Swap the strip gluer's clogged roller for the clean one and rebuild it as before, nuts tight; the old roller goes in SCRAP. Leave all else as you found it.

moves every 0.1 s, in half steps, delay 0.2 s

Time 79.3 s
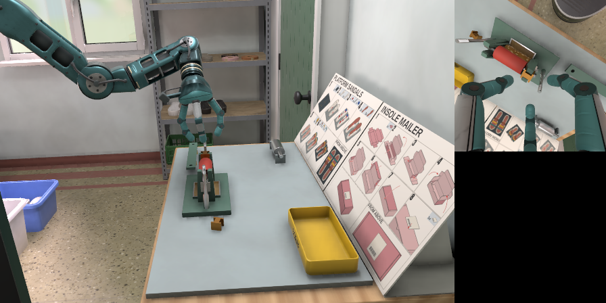C521 R479584509514597482499518598066t500459652i536521652m464521652e409544517

hold
Rt500497500i491495500m509495500
Ri489494504m511494504
Ri489494503m511494503
Ri488493502m512493501
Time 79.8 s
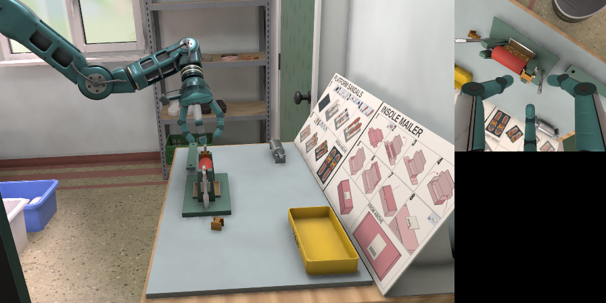C521 R479584509514597483499517598065t500458652i535520652m465520652e409544516

Ri484491499m516491498
Ri484491497m516491497
hold
hold
hold
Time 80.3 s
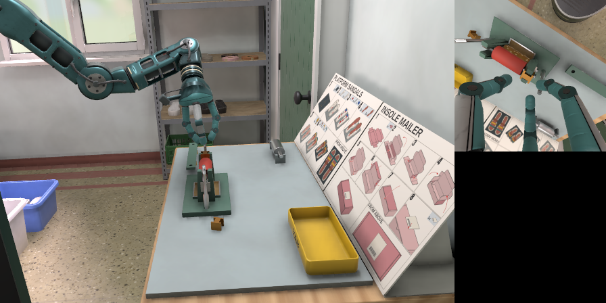C521 R479584509514598483499517598036t500456652i515509654m485509654e409544516

hold
R500522500
R500542500
R500550500
R502540500
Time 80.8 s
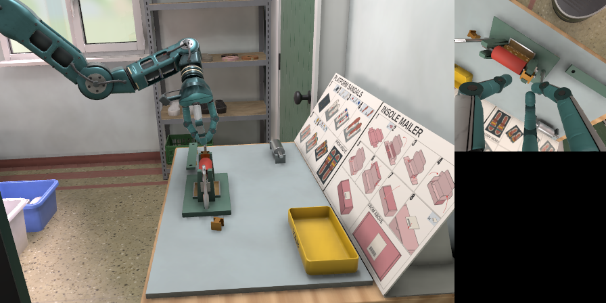C521 R479586509514598483499517598027t500456652i510505652m491505652e409544516

R500524500
hold
hold
hold
R500500498t500504500i496498500m504497500
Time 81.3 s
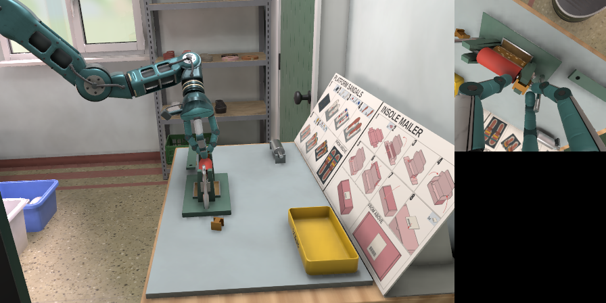C521 R479594509514598483499517598027t500456652i509505652m491505652e408545516

hold
R500500496t500504500i496498500m505497500
R500498496t500504500i496498499
Rt500504500i496498499
Rt500504500
R500500500t500504500
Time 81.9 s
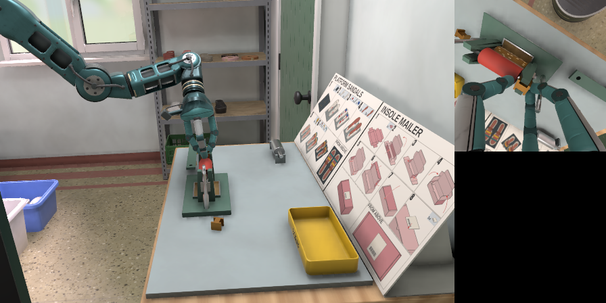C521 R479594508514598483499517598020t500460652i507504653m494504654e408546516

Rt500504501
Rt500499500
Rt500505498i491495494m510494494
Rt500510496i484491489m517490489
R500498500t500515495i480488486m521488485
Rt500513496
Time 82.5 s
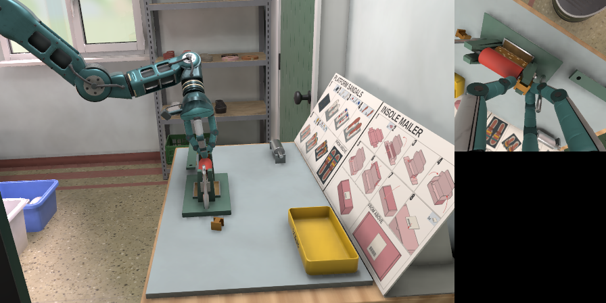C521 R479594508514598483499517598017t500464652i507504654m494504654e408545516

hold
R500498500
R500494500
R500476500
R500456498
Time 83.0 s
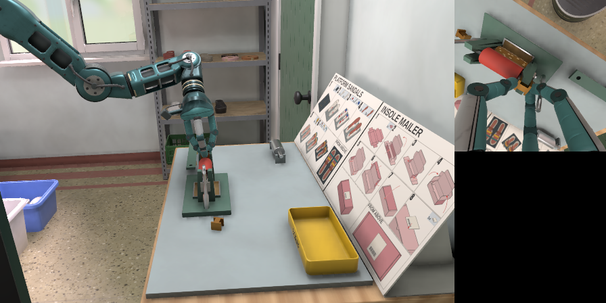C521 R479594508514598483499517598014t500467651i506503653m495503653e408545516

R505444491500498500500
R511446477500494500500
R523458448500488500500
R532476421500482502500
R538492404500478502500
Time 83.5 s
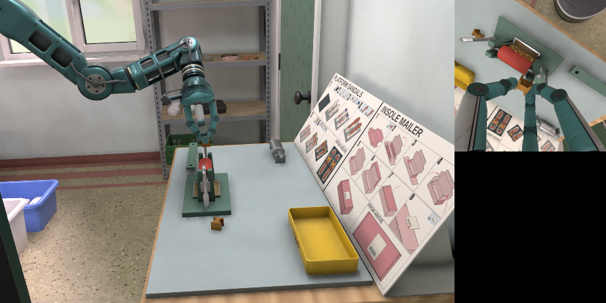C521 R481582505515598484496517598014t500467651i506503653m495503653e410544515

R537504400500476500500
R531512397500476500500
R525520398500478500500
R520526400500478498500
R516532401498478498500
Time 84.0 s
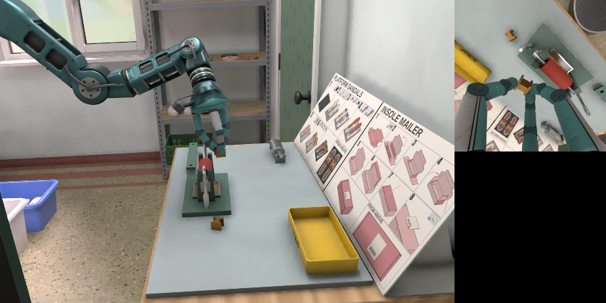C521 R490582480516598487476516596014t500467651i506503653m495503653e412544503

R512538403498480498500
R508544404500480498500
R505552408500482498500
R503562414498484498500
R501574428498486498500
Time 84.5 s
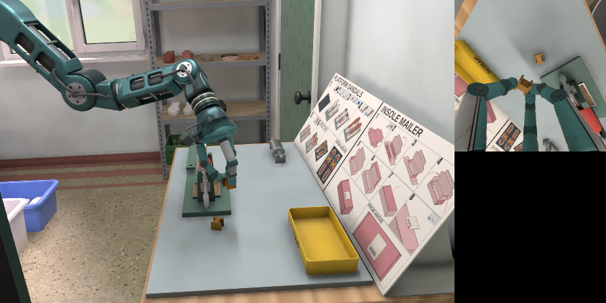C521 R494592454519598491459516590014t500467651i506503653m495503653e411544489

R499580443498488498500
R498570466
R498558484500496500500
R500540498
R500526502
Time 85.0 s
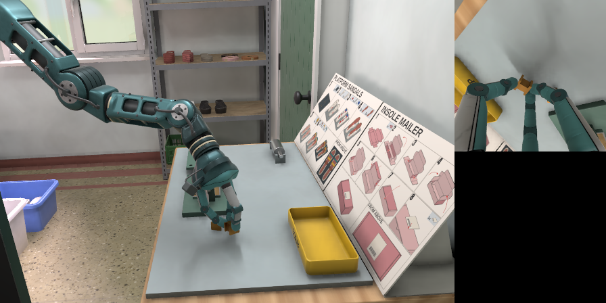C521 R494610439521598492450517585014t500467651i506503653m495503653e412541480

R500512502
hold
hold
Rt500509498i485491491m516491490
Rt500503499i495497497m506497497
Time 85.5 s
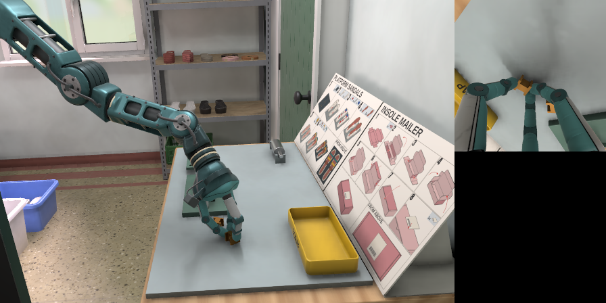C521 R494615439521598492450517585014t500467651i506503653m495503653e415538478

Rt500499500i501500500m499500500
Rt500499500i501501500m499501500
Rt500499500i501501500m498501500
R500498500t500498499i502501499m498501499
R502478500t500494500i505503499m495503499
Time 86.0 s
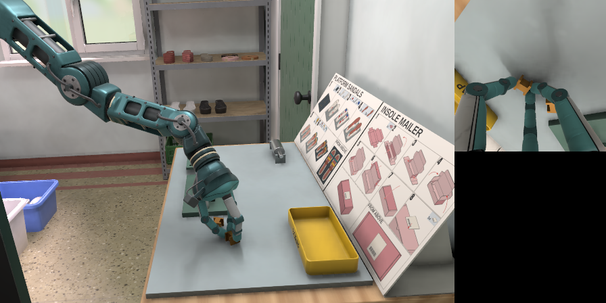C521 R494615439521598492450517585018t500465652i508504654m493504654e415538478

R503452504t500487500i515509499m486508499
R513432524500500502500t500484501i524514500m477513500
R522424547501500506500t500486501i524514500m476514500
R530426570503500508500t500493501
R528434584505498511500t500499500
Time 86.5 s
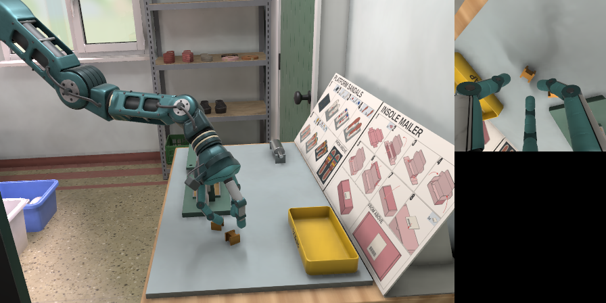C521 R496604442520598492450517585052t500450652i524514653m478513653e413541480

R516442595504498513500t500502500
R504448599504500513500t500504500
R488454599504500513500t500504500
R476462600505500511500t500505500
R460474598504500513500t500505500
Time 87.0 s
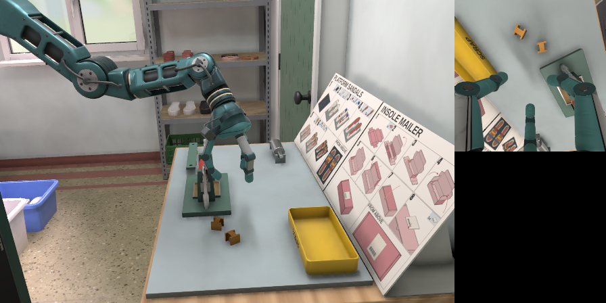C521 R500589465510599496448509585073t500449653i536521652m465520653e419537490

R450484593504500513500t500505500
R450504574505500511500t500505500
R459520553503500506500t500504500
R476528527t500504500
R491524509
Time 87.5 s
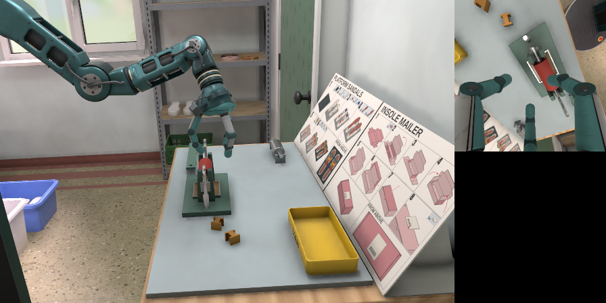C521 R488585488501600499447501585068t500456653i536521652m464521653e415542501

R500514500
R500506498
hold
hold
Rt500511500i510506500m509495500
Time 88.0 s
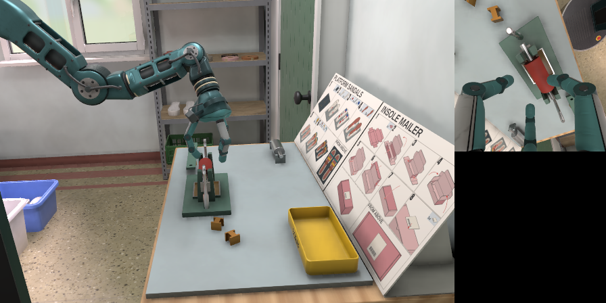C521 R486589490500600500447501585066t500459653i536521652m464521653e412544502

Rt500519503i512507500m511494503
Rt500519502m511493503
Rt500522499m513493501
Rm516491498
Rm515491497
hold
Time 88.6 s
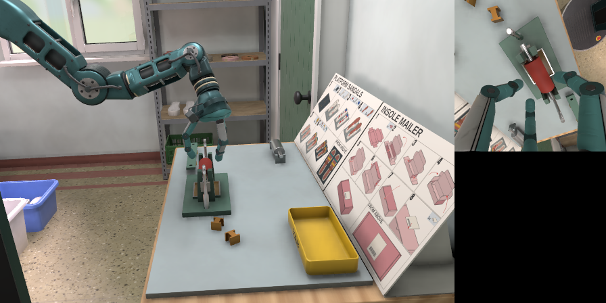C521 R486589490500600500447501585052t500480655i547527653m476514656e412544502

hold
hold
R500524500500498502500
R500548500
R500554500
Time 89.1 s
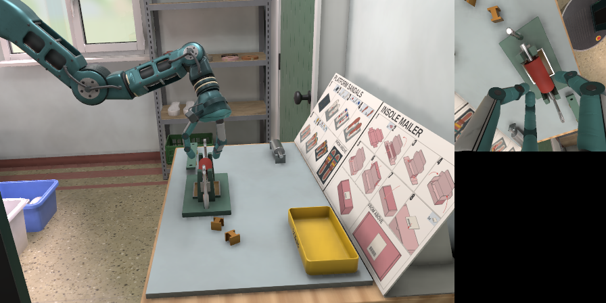C521 R486589490500600500447501585034t500490652i548528652m491505653e412544502

R500544500
R500526500
hold
hold
hold
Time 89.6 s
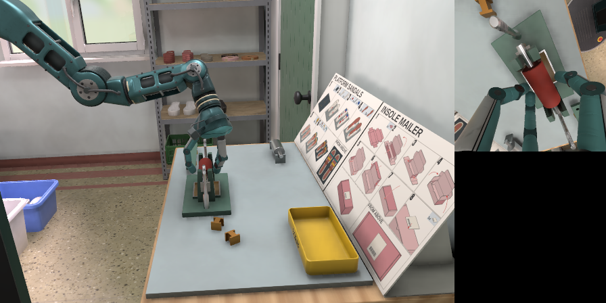C521 R486600490499600500447500585034t500490652i548528652m491505653e411545502

hold
Rt500503500i498499500m503498500
R498500500t500505500i496497500m505497500
R496500500t500505500
R496500500t500504500i496497500
Ri496497500
Ri496497500
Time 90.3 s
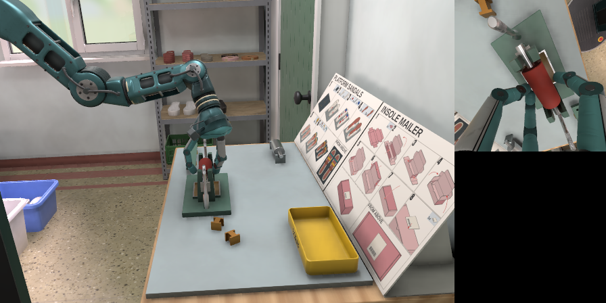C521 R486599490500600500447500585028t500492653i545526652m493504654e411545502

Ri496498500
Ri496498500
Ri499500500
Rt500513493i487492497m516491490
Rt500522486i474485492m527484479
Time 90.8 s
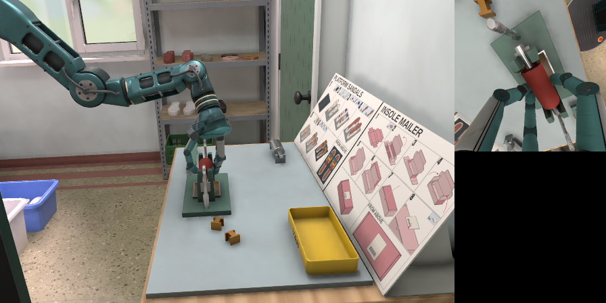C521 R486599490500600500447500585025t500493654i541523653m493504654e411545502

R500496500t500528480i465480486m534480469
R500474500
R500450500t500528481
R505434507t500527481i467481486
R516432518502498498500
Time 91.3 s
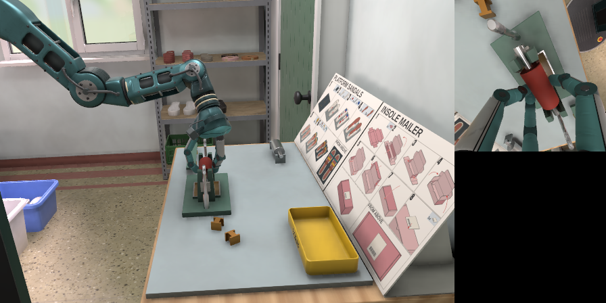C521 R486598490499600500447500585020t500495653i538522652m494503653e411546502

R535448545502492496500
R550470571503486494500
R551498591503482494500
R544518600503480492500
R527534604503480490500
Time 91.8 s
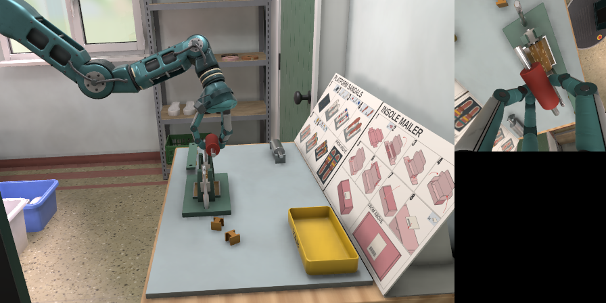C521 R492584499502600501442501582020t500495653i538522652m494503653e416540506

R513542604503482488500
R498550600501482490500
R486556597501482490500
R475564590501484490500
R468570579503486492500
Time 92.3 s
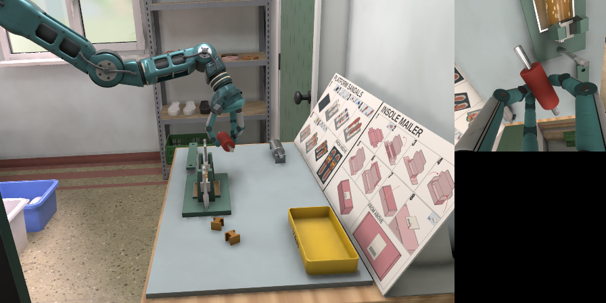C521 R499593525510599504429504571020t500495653i537522652m494503653e417536517

R473566557501488494500
R480558534500492496500
R488542515
R496528501
R500512500
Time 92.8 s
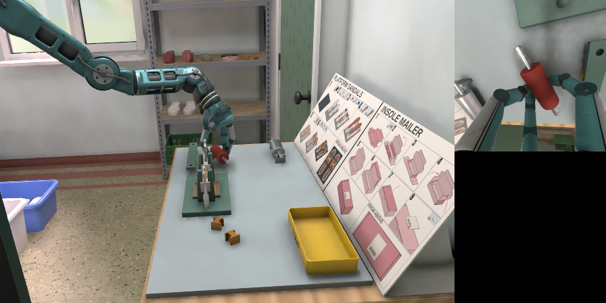C521 R492610543515599506422508562020t500495653i537522652m494503653e411540524

hold
hold
hold
Ri510506500
Ri514508500
Ri515509500
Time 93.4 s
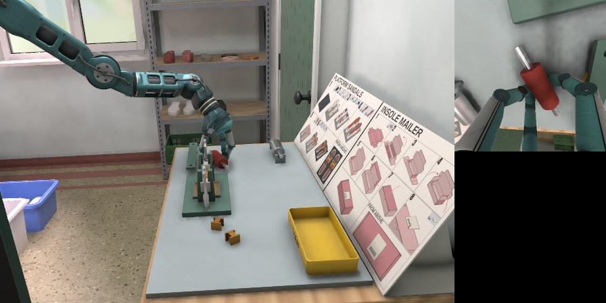C521 R492614544515599506422508562020t500495653i537522652m494503653e412539525

Ri511506500
Ri501500500
Ri493496501
Ri487492500
Ri485491499
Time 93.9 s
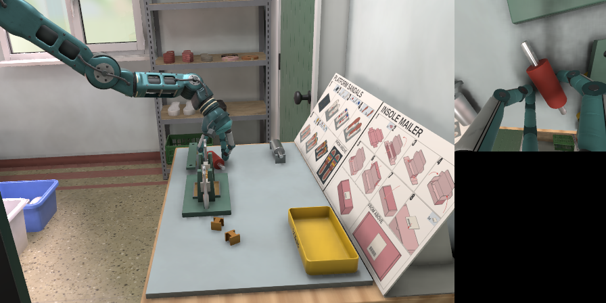C521 R492614544515599506422508562030t500496652i551530652m494503653e412539525

Ri492495500
Ri501500500
Ri505503500
Ri508505500
Ri509505500
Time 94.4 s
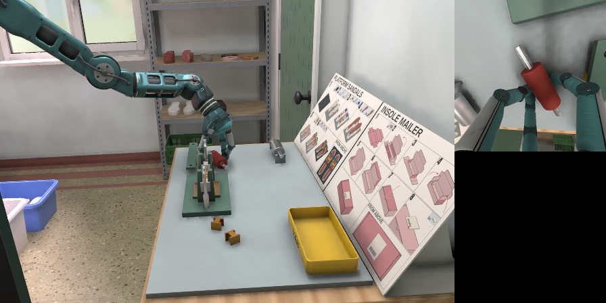C521 R492614544515599506422508562022t500496652i541524652m494503653e412539525

R500498498i503502500
R498482498i498499500
R496464498
R496448498
R497440494
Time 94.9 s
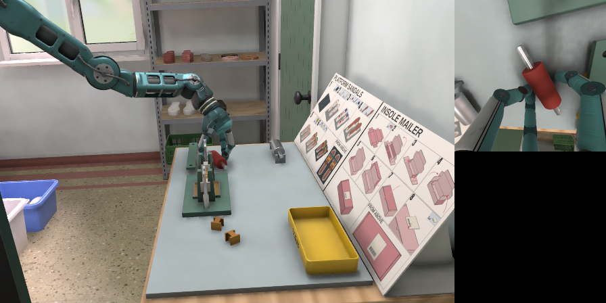C521 R492613543515599506422508562027t500496652i548528652m494503653e411540524

R498422484
R496410467502498502500
R494410447501496504500
R491422428503494506500
R489438414503494506500
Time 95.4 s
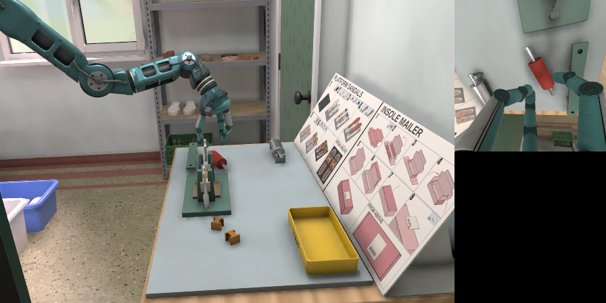C521 R491594540515599507422508561025t500496652i545526652m494503653e408544521

R488450404503492506500
R486466398503492506500
R487476394503492506500
R485488393503492506500
R485496391503492506500
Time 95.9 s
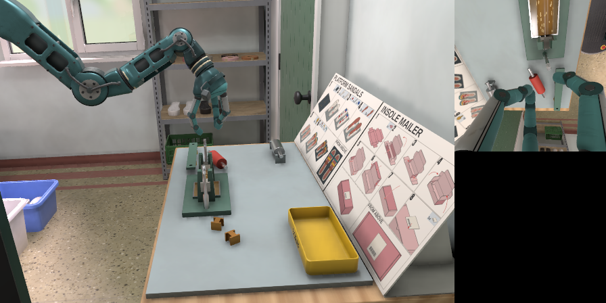C521 R488579518510599510418502557025t500496652i545526652m494503653e408547510

R485506391503492506500
R485514393505492507500
R485524395505492507500
R486532400503494506500
R490540420501494504500
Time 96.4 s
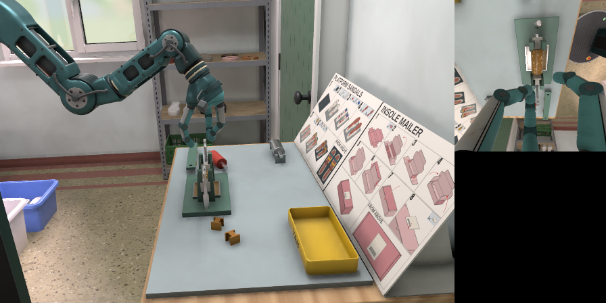C521 R484579490503599515414495550025t500496652i545526652m494503653e407548495

R493544447502496502500
R495538473
R499528492
R500514500
hold
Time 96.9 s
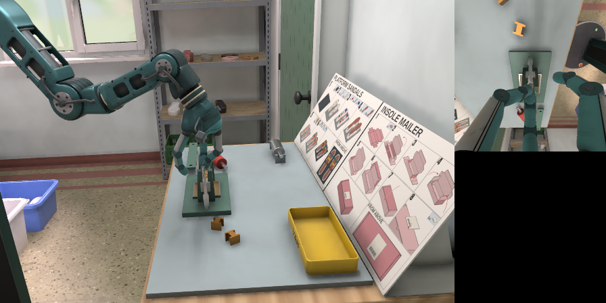C521 R481588471499598518412491546025t500496652i545526652m494503653e405549486

hold
Rt500509494i491495500m519489485
Rt500494501i484491502m489506500
Ri489493505
Ri489493503m489506499
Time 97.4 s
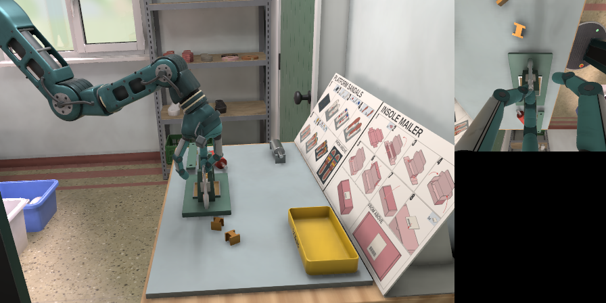C521 R481590471499599517412491546024t500495652i542524653m494503653e404549486

Rt500498500i486492501m488507499
Ri482490498m486508500
Ri482490497m484509501
Ri485492497m482510501
hold
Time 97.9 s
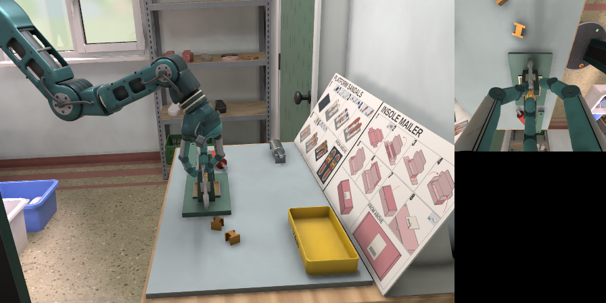C521 R481590471499599517412491546024t500490652i521512655m477513652e404549486

hold
Ri498499499
hold
R500504500
R500516500
R498532502
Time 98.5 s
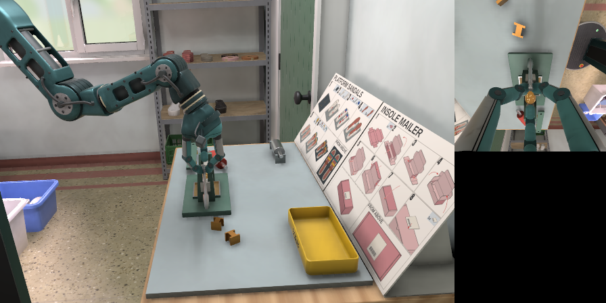C521 R481590471499599517412491546026t500490652i509505653m462522653e404549486

R498544502
R500550500
R500542500
R500530500
R500516500
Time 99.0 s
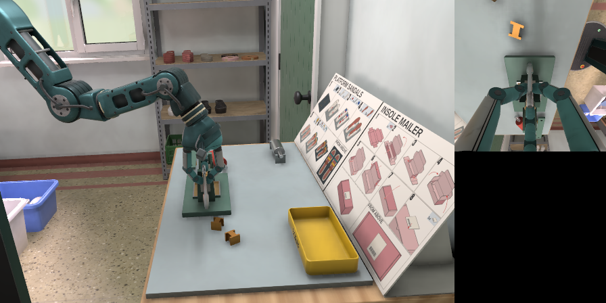C521 R481599472499598517412491546026t500490652i509505652m462522653e403550486

hold
hold
hold
R500500502t500505500i496498500m505497500
hold
R500500504t500505500i496498500
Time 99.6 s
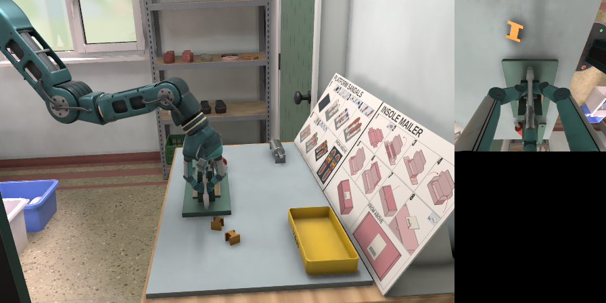C521 R481603472499599517412491546026t500490652i509505652m462522653e402551487

Rm505497500
Ri496498499m505497500
R500500502m505497500
Rm502499500
Rt500506497i493496496m504497498
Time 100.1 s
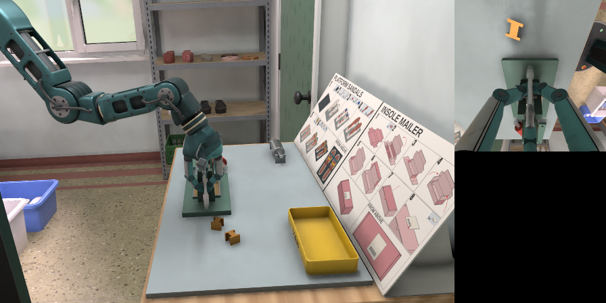C521 R481603472499599517412491546018t500493654i507504654m468518653e402551487

R500500500t500509495i489494493m508495497
Rt500511494i486492491m512493496
hold
R500496500
R500476500
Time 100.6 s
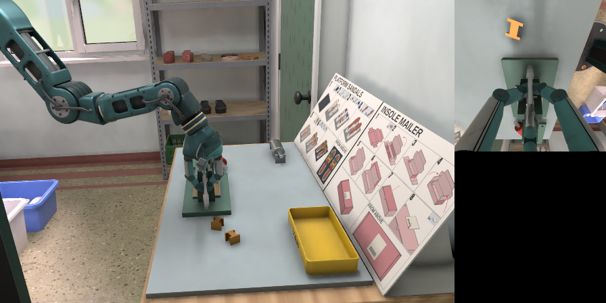C521 R481603472499599517412491546015t500494653i506504653m471517652e402551487

R500454500
R500438500
R502430500
R505426495500502500500
R510430485500504500500
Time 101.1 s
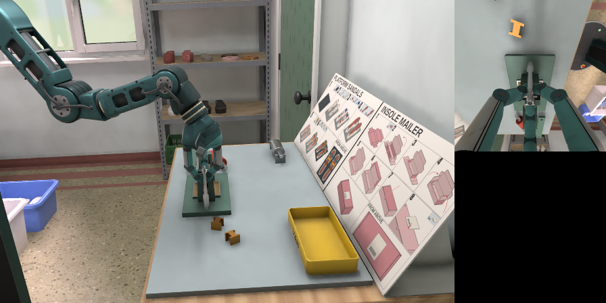C521 R481595472499599517412491546015t500494653i506504653m471517652e403550487

R523448459500514502500
R537470430500522502500
R535498410500528500500
R524522400500530500500
R508542400498532500500
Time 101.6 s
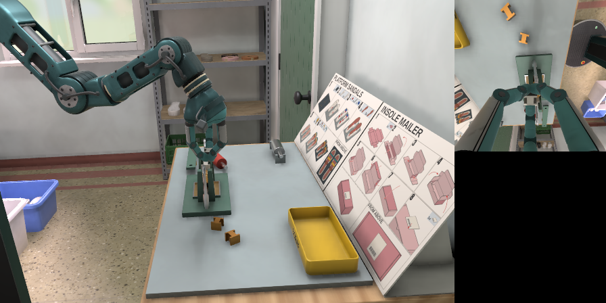C521 R485580464500599517416491554015t500494653i506504653m471517652e411543482

R493554406498532500500
R478566417498530498500
R469572426498528498500
R461584439500524498500
R463586453500520498500
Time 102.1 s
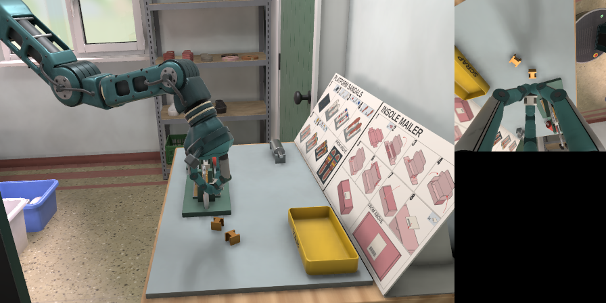C521 R487591440505599516434491575015t500494653i506504653m471517652e413537472

R473578472498514500500
R486562486
R495544495
R498528500
R502512502
